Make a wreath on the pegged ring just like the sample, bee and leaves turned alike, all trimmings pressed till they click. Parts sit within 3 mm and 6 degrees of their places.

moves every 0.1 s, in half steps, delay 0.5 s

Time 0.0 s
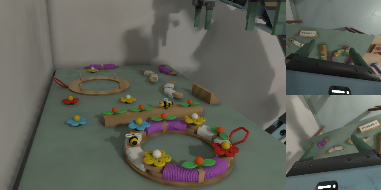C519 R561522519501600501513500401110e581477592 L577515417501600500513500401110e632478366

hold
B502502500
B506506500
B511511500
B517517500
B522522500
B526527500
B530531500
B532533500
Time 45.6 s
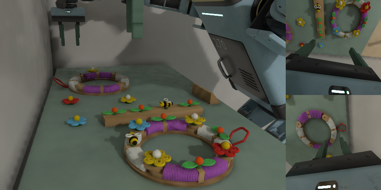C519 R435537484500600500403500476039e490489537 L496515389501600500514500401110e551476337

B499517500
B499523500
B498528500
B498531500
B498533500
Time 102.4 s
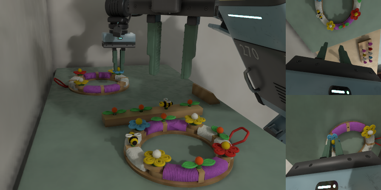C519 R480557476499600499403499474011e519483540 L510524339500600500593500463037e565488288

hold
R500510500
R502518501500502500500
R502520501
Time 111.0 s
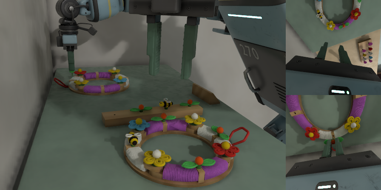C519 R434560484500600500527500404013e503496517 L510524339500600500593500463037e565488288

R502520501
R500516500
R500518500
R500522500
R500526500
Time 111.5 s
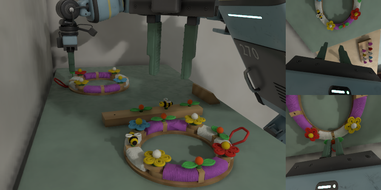C519 R435561484501600500527500404013e503497517 L510524339500600500593500463037e565488288

R500524500
R500516500
hold
R500504500
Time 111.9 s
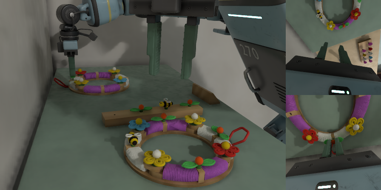C519 R435565484501600500527500404013e503499517 L510524339500600500593500463037e565488288

R500492500
R500488500
R500488500
hold
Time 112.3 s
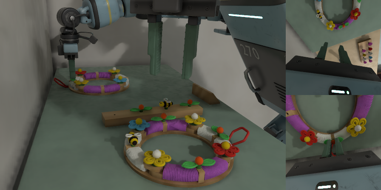C519 R435567484500600500527500404013e503500517 L510524339500600500593500463037e565488288

hold
hold
R503504500
R503506500501500498516
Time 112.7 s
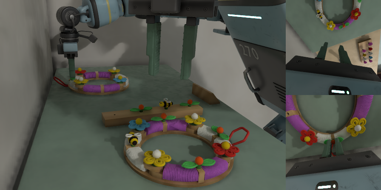C519 R435566484501600500527500404013e503499517 L510524339500600500593500463037e565488288

R500506500
hold
hold
R500496500
R500478500e502484501
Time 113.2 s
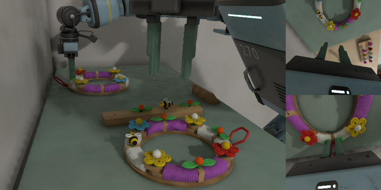C519 R435566484501600500527500404013e503499517 L510524339500600500593500463037e565488288

R505462497500506500516e503474505
R531464479500532500500e510474522
R557476457497558500500e513474532
R571490447498572499500e516478531
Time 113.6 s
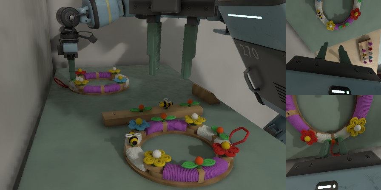C519 R435567484501600501527500404029e503500516 L510524339500600500593500463037e565488288

R573496444500578500500e510480519
R574500442500580500500e507484514
R576500444498580499500e508482509
R578504445498580499500e505484504
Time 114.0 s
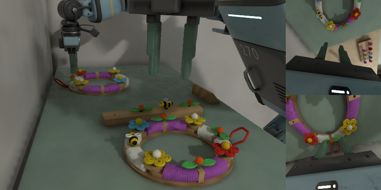C519 R437561482501600501517500401045e504495518 L510524339500600500593500463037e565488288

R574500442498582499500e501484496
R576500441498582499500e497484487
R577500442498582499500e497480485
R574498442500582500500
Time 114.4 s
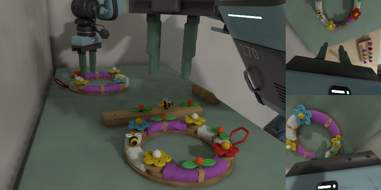C519 R455559468500600500455500411045e506491523 L510524339500600500593500463037e565488288

R577500442500582500500
R577500442498582499500
R577500442498582499500
R577500442498582499500e490480450
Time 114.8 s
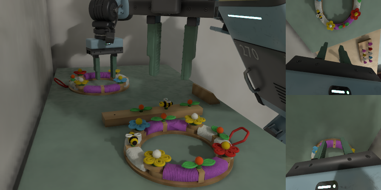C519 R472559456500600500412500453045e507487523 L510524339500600500593500463037e565489288

R577500442498582499500e491478443
R577500442498582499500e494468435
R579500441498582499500e498464428
R576500444500582497500e501470425
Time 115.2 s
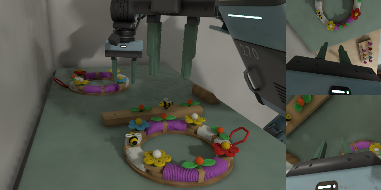C519 R488559443500600500401500512045e505483517 L510524339500600500593500463037e565488288

R565500450500570497500
R551500462500556500500
R531506479500534500500
R512508492
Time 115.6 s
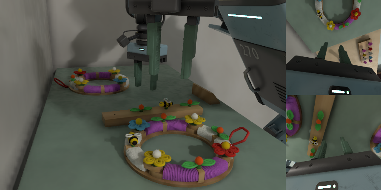C519 R505559430499600500425500567045e503478504 L510524339500600500593500463037e565488288

R501508498498502499500
hold
hold
R500502500
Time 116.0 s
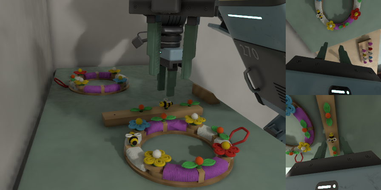C519 R518559421500600500464499593045e503473490 L510524339500600500593500463037e565488288

hold
R500500500
R500502500
R498516499500504500500
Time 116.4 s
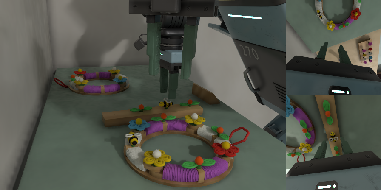C519 R519561420500600500466500594045e503473488 L510524339500600500593500463037e565488288

R497532500500506500500
R497536500500504500500
R500532500
R500522500
R500510500
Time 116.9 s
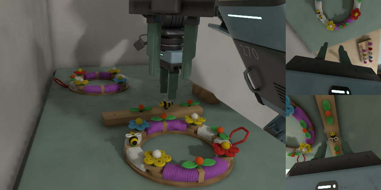C519 R519561420500600500466500594045e503474488 L510524339500600500593500463037e565488288

hold
R500500500500500500460
R500500500500500500460
R500500500500500500460
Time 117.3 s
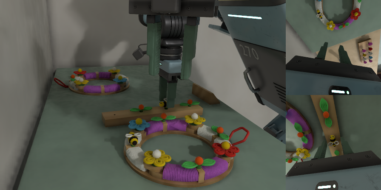C519 R518568420500600500469500595045e502478487 L510524339500600500593500463037e565488288

hold
hold
hold
R500480500
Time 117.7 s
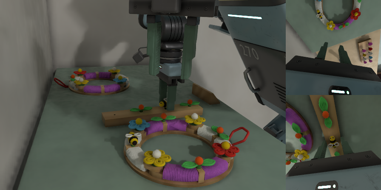C519 R518569420500600500469500595041e501478486 L510524339500600500593500463037e565488288

R500458503
R492442519500490500500e513460534
R482436540500478500500e515462560
R468452570500462500500
R459476596502446501500
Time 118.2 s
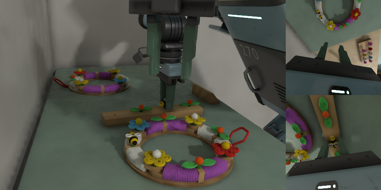C519 R518569420500600500469500595030e501478486 L510524339500600500593500463037e565488288

R452490606502440501500
R451496608502438501500e530520617
R452500606503440500500e538518607
R454500608503438500500e544522603
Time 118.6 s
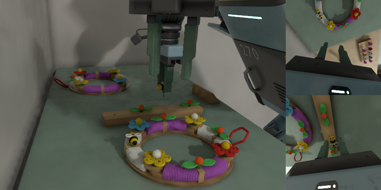C519 R515556426500600499458501591030e504472494 L510524339500600500593500463037e565488288

R453500609502438501500e551528598
R451502608502438501500e554526588
R451502608502438501500e557528579
R452500606502438501500e556526568
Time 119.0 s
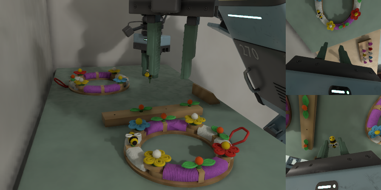C519 R506554449500600499423500564030e509474519 L510524339500600500593500463037e565488288

R458502600502442501500
R461508587503450500500
R469518568503460500500e527536530
R479524547502472501500
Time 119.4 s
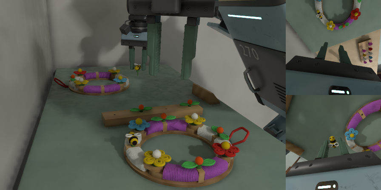C519 R496555472500600500403500523030e520480541 L510524339500600500593500463037e565489288

R489524525502486501500
R496516505500494500500
R498508499
R500504500
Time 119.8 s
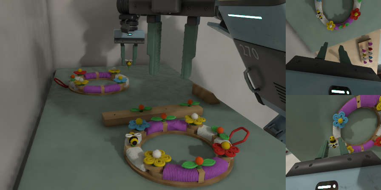C519 R487556493500600500401500484030e531486553 L510524339500600500593500463037e565488288

hold
hold
hold
R495504496500502500500
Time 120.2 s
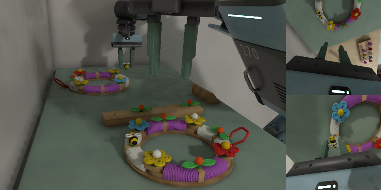C519 R485560498500600500404500474030e533491556 L510524339500600500593500463037e565488288

R491510492498502499500
R492512494498502499500
R495512496
R498512499
R500514500
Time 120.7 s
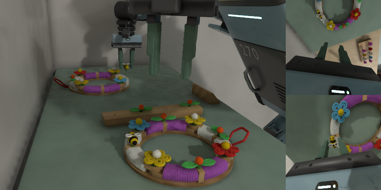C519 R485561497500600500404500474030e533491556 L510524339500600500593500463037e565488288

R500518500
R500522500
R500524500
R500522500
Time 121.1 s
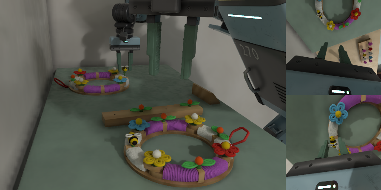C519 R483563496501600499403501475030e531491555 L510524339500600500593500463037e565488288

R500518500
R500516500
R500504500500500497500
R500492500
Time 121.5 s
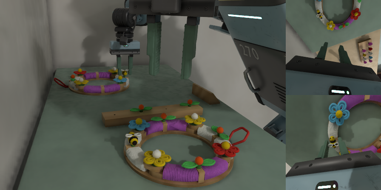C519 R484567496501600499403501475030e531493554 L510524339500600500593500463037e565488288

R500488500
hold
hold
hold
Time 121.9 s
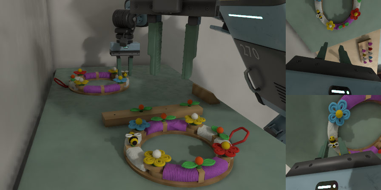C519 R483568496501600499403501475030e530493554 L510524339500600500593500463037e565488288

R498502499
R500504500500500503514
R500504500
hold
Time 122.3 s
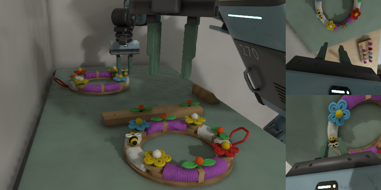C519 R484567496502600500403502475030e530493554 L510524339500600500593500463037e565488288

hold
R500498500
R500480500
R503462497
R517458480e503480500
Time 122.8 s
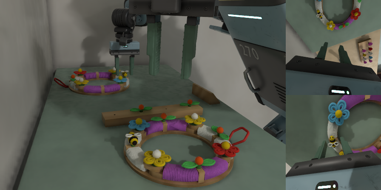C519 R483567496501600500403501475044e530493554 L510524339500600500593500463037e565488288

R533464457e495476493
R552480432500498500500e481482482
R565494413500496500484e467482467
R570498407500496500500
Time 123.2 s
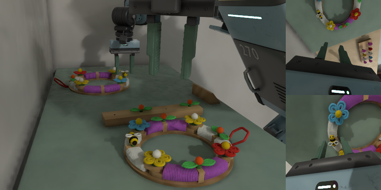C519 R483564496501600500403501475044e531493554 L510524339500600500593500463037e565488288

R574500406
R574502406498496499500
R573500404e445476422
R571500406500498500500
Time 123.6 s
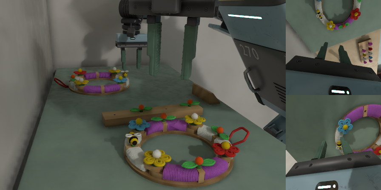C519 R492558485501600500403501474042e529489552 L510524339500600500593500463037e565488288

R573500404500496500500
R573502404
R573502407498498499500e458488382
R568500413498498499500e470486383
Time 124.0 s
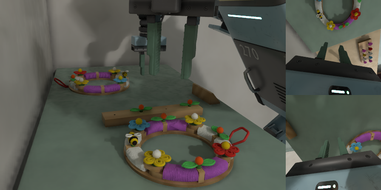C519 R507558465501600500404500471028e519485541 L510524339500600500593500463037e565489288

R560500422500496500500
R550502437
R539504454
R520506473
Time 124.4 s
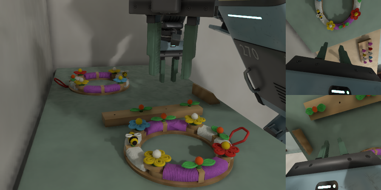C519 R523558444500600500405500469028e506481519 L510524339500600500593500463037e565488288

R505508491
R500508500
hold
R500502500
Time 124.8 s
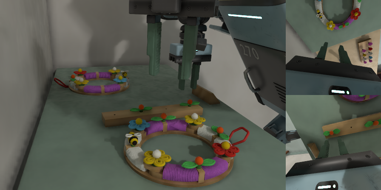C519 R535559429500600501405500468028e501479495 L510524339500600500593500463037e565488288

hold
hold
R497518500
R496534499498500499500
